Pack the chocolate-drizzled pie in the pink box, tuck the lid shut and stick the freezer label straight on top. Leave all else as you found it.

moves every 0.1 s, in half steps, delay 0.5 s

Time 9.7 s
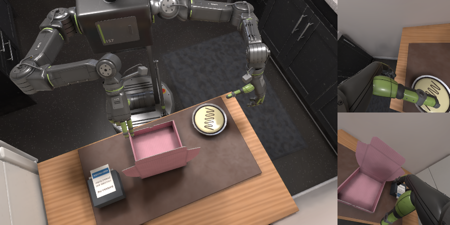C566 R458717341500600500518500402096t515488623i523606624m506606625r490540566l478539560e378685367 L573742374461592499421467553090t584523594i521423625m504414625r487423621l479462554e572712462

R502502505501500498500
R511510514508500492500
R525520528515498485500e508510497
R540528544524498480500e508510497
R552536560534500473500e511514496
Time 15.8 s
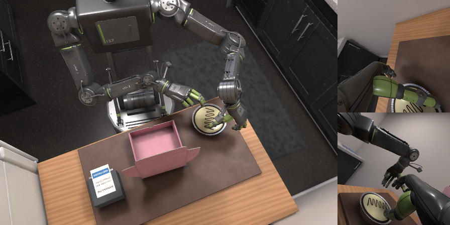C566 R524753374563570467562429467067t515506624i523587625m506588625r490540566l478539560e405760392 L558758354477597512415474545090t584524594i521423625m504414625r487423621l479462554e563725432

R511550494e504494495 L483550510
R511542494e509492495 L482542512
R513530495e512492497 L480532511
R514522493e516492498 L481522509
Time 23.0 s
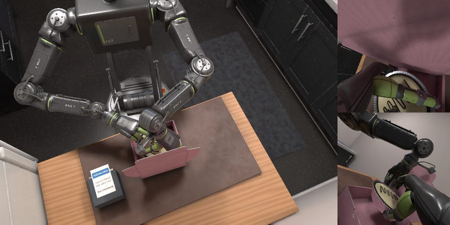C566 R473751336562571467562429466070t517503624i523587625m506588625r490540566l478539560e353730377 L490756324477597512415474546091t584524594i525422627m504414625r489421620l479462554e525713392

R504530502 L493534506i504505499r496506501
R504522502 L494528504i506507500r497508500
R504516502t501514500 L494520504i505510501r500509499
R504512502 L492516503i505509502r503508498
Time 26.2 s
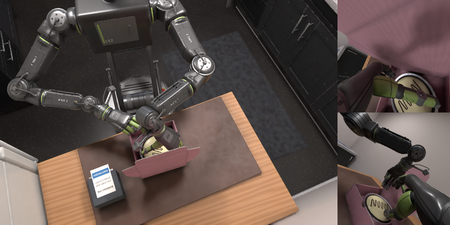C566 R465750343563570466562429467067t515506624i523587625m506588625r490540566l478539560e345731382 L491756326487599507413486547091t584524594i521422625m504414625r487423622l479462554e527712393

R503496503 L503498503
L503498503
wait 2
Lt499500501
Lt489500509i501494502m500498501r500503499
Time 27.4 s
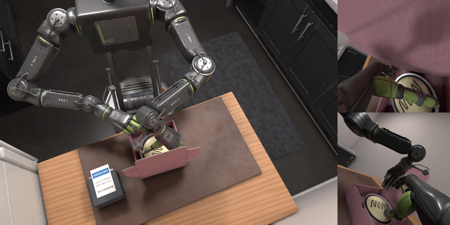C566 R465750343563570466562429467067t515506624i523587625m506588625r490540566l478539560e345731382 L492757326487599507413485547091t581523597i521420626m504414625r487424622l479462554e527712393

Lr500499496
R498498499503502499500t500510500i500491500m500490500 L503496503498500499500t497490501i500508500m500510500
R493494495505504498500t500512500i500488500m500488500 L510490507495502502500t499488501i500510500m500512500
R487486485511506496500t500512500i500488500m500488500 L521482512491504505500t500486501i500510500m500512500r500500499
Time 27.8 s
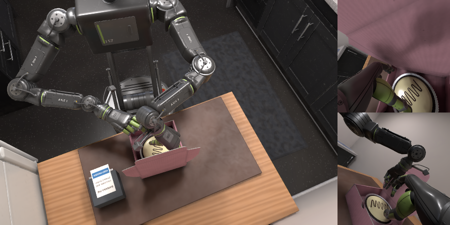C566 R465750343563570466562429467067t515506624i523587625m506588625r490540566l478539560e345731382 L492757326487599507413485547096t521514623i523396625m506395625r490461573l479461558e527712393

R481478474518510493500t500508499i500497499m500497499r500500499l500500499 L535474515485506509500t500487500i500510499m500512500
R474474465526516490500t500499500i500498500m500498500r501500500 L543468517481508513500t500488500i500511500m500512500
R470472458529518489500t500506499i500495499m500495499 L548464519478508514500t500489500i500511500m500512500
R468470458529518489500t502521495i499487498m500488497r500500498l501500498 L549464522478508514500t500489500i500512500m500512500
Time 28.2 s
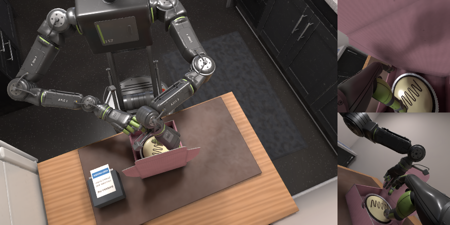C566 R465750343563570466561429466063t515508624i523585625m506586625r490540566l478539560e345731382 L492756326487599506413486547096t515510624i523399626m506397625r490460567l479461559e527712393

R467470457530516487500t500503500i500499500m500499500r499500500l501500500 L551464523478510514500t500499500i500501500m500501500
R467470457530516487500t500494501i501504501m500504501 L550462520476510516500t501486498i500507499m500507498r500500498l500500499
R467470457530518487500m500506502 L550462520476508516500t500497500i500503500m500504500r500500499l500500501
R468470458531518490500r500500501 L550464520478508514500t500497500r500500501l500500501
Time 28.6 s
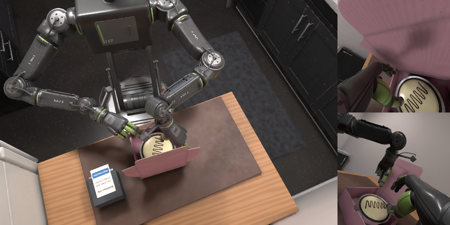C566 R461746338564571471554431452041t515520624i523576625m506576625r490540566l478539559e343728382 L498752328481598497416486553063t515492624i523414625m506414625r490460566l479461559e538713399

R467472457531518490500i500501500 L550464520478510514500t500488498i500507499m500506499r500500499l500500499e547496571
R466472459529518489500e495456496 L548464519478510514500t500501500i501500500m501500500r500500501l500500501e544494574
R466472459530518487500 L548464519476510514500i500498500m500498500l500500501
R469470456530518487500 L545464513476510516500m500497501r500500501l500500501
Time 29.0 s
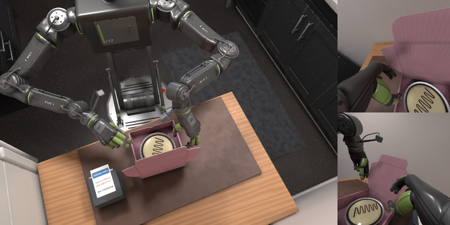C566 R453739327568570480539442429034t515523624i524572625m506573625r490540566l479539559e339720382 L510743332468593480422486562040t516480624i523425625m506424624r490460565l479461559e556714417

R478470455529518489500 L539466502478508516500i500499500
R492470455529516489500 L532468486478508514500
R504472451531516490500 L524470469478510514500
R513472451529518489500 L517472457476510514500
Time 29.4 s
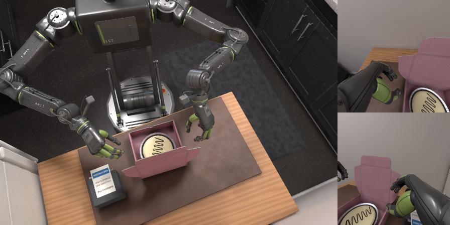C566 R446733317572568486523457413038t515520624i524573625m506574625r490540566l479539559e338711381 L520735335456584468429489569032t515475624i524429625m506428625r490460566l479461559e565713433

R516472454529518489500 L513474455478508514500
R514476463525514489500 L511476461481506513500
R509478474517510492500 L506482472485504509500
R505486485511506496500e519490491 L502488486489502504500
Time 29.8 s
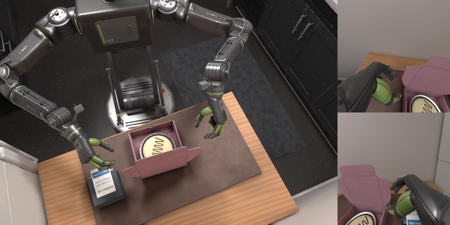C566 R442727308577563492508477403038t515520624i524574625m506574625r490540566l479539559e341704378 L528728334445572459435493575039t515480624i524426625m506426625r490460566l479461560e568714440

Re511492494 L500492496
hold
L497498501500500500500
hold
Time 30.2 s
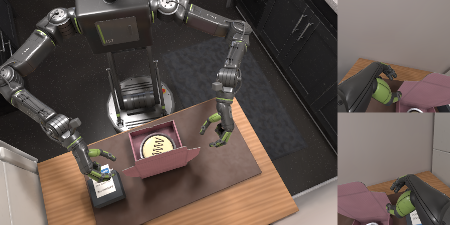C566 R446722299581558495497495400038t515520624i524574625m506574625r490540566l479539559e348701374 L531723325436561453439498579039t515480624i524426625m506426625r490460566l479461560e567716438

hold
hold
hold
R496498500500502500500 L495496502
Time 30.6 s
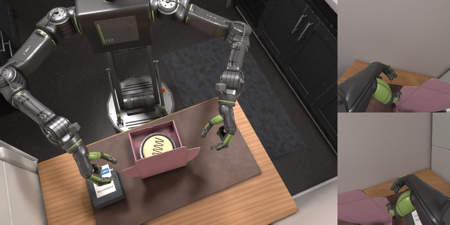C566 R447721296582557495495500400038t515520624i524574625m506574625r490540566l479539559e350700373 L531721322434557451440500580039t515480624i524426625m506426625r490460566l479461560e567716438

hold
hold
hold
R503502503t500503500i500497500m500497500 L491502500t500497500i500503500m500504500
R511508505500502500500t500504500i500496500m500495500 L486508498500498500500t500495500i500505500m500505500
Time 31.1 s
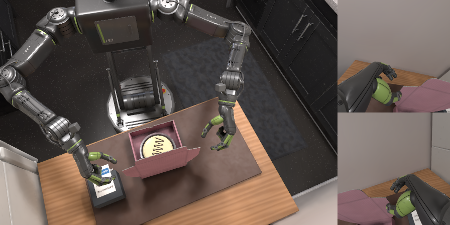C566 R446721296582557495494500400038t515520624i524574625m506574625r490540566l479539559e350700373 L531722322434557451440500580039t515480624i524426625m506426625r490460566l479461560e567716438

R524516506500506500500i500496500m500495500 L477516492500494500500m500505500
R531520505500508500500t500503500i500496500m500495500 L469522486500492500500t500496500i500504500m500505500
R534522506500508500500t500503500i500496500m500495500 L465524485500492500500t499497500i500504500m500505500
R533522506500508500500i500496500m500495500 L467522485500492500500t499497500i500504500m500505500
R525518507500506500500t499503500i500496500m500495500 L474518491500494500500t500496500i500504500m500505500
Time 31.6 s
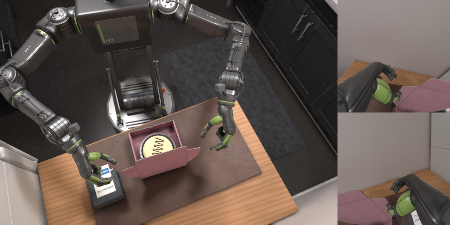C566 R446721296582557495493500400037t515521624i524573625m506573625r490540566l479539559e350700373 L530722322434557451440500580038t515480624i524427625m506427625r490460566l479461560e567716437

R517510505498504499500t499503500i500496500m500495500e517502492 L481512494500496500500t500496500i500505500m500505500
R509502504t500503500i500495500m500495500e511500496 L488504497t500496500i500505500m500505500e496502489
Rt500503500i500495500m500495500 Lt500496500i500505500m500505500
Rt500504500i500495500m500495500 Lt500496500i500505500m500505500
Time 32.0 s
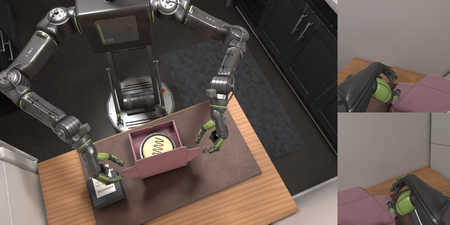C566 R453726297581557491488500401027t516525624i524567625m506566625r490540566l479539559e354702371 L525727319437557448436500577026t515474624i524433625m506434625r490460566l479461560e565719434

Ri500495500m500495500 Lt500496500i500505500m500505500
Rt500504500i500495500m500495500 Lt500496500i500505500m500505500
Rt500504500i500495500m500495500 Lt500496500i500505500m500505500
Rt500504500i500495500 Lt500499500i500505500m500501500
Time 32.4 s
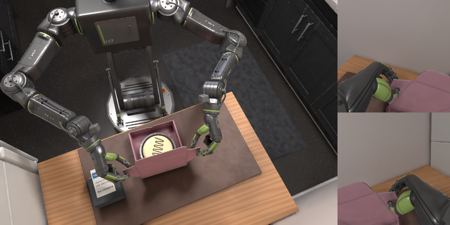C566 R457729297581557488485500401017t515529624i524562625m506560625r490540566l479539559e358704370 L520730317438557446434499575016t515470624i524438625m506440625r490460566l479461560e563721431

Rt500502500i500496500m500499499 Lt500496499i499501499m500502498r500500499l500500499
Rt500503499i499499499m500497498r500500499 Lt501492497i499502498m500504497r500500497l500500497
Rt501507497i499498498m500495497r500500497l500500498 Lt501489496i499502498m499506496l501500497
Rt501510497i499497498m499493497 Lm499506497r500500497
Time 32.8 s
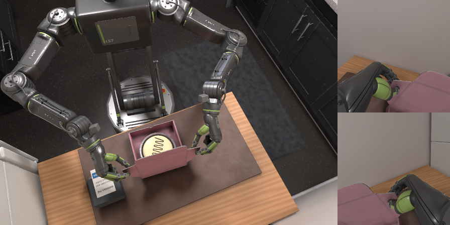C566 R457729297581557488485499401007t515533624i524556625m506554626r490540566l479539559e358704370 L521730317438557446434500575005t515465624i524444625m506446626r490460566l479461560e563721431

Rr500500497l501500497 Li499502499m499507497r500500497l501499497
R497498503r500500497 Lr500500497
Rt501509497i499498499m500493496l501501498 Lr500500497l500500498
Ri499497499r500500497l500500498 Lr500500497l500500498
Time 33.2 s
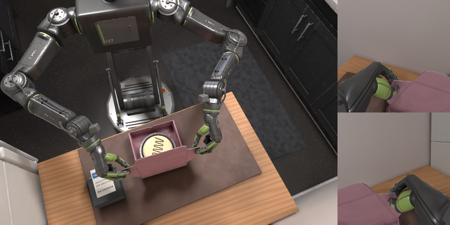C566 R457729297581557488485499401002t515535624i524551625m506553626r490540566l479539559e358704370 L520730317438557446434500575001t515464624i523449624m506447625r490460565l478461559e563721431

Rl500500498
R498498505500504500500m499493497r500501497l500500498 L500498504500496500500r500499498l500499498
R497498507501510498500 L497498507499492502500
R496500514500516496500r500501498l500501498 L494500515497484503500
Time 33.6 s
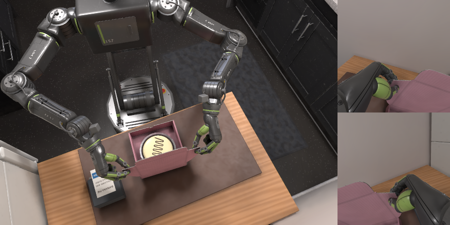C566 R457729297581557488485499401000t515537624i523550624m506552626r490540562l479539556e358704370 L520730317438557446434500575000t515462624i523450624m506447625r490460561l479460555e563721431

R497502521498524495500 L489502519495474502500r499499498l500499499
R497502527499532493500 L488502523494468504500
R498502530498536490500i500498499r500501499l500501499 L485502524493466506500
R501504533496536489500e519524495 L480506526493464506500i500501500r500498499
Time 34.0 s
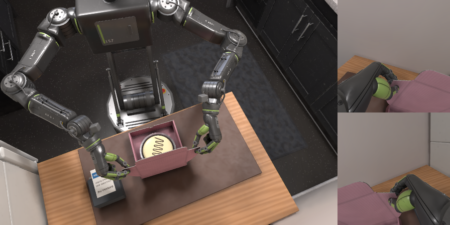C566 R457729297581557486483499401000t515537624i523549624m507552626r490540559l479540553e358704370 L520730317439557445433500574000t515463624i522450624m506447625r490460558l479460553e563721431

R503508538495534491500e525518493 L476508531493466506500
R506510546497532492500m499491495r499501499 L469510535491468505500
R509512554495530491500 L465514539491470505500t502492498m500509495e474530475
R511516555495528491500e543550497 L461516540491472505500
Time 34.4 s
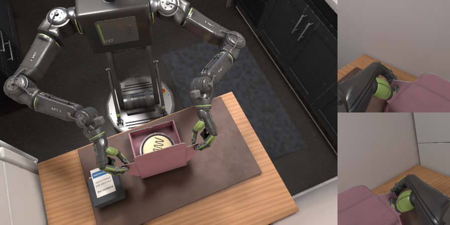C566 R456729301579553470464500407000t515537624i523549624m506552626r490541557l478541552e358709370 L519730321450553431419501559000t515463624i522450623m506447626r490459556l478458551e563724432

R513518554495526491500e548562501 L460518537492474503500
R515520550496522494500e552564506 L459520534495478502500
R518522549495520496500e553562508 L458524532495480502500i500503499m499508497
R516524548495516496500e546562514 L458526530493484501500
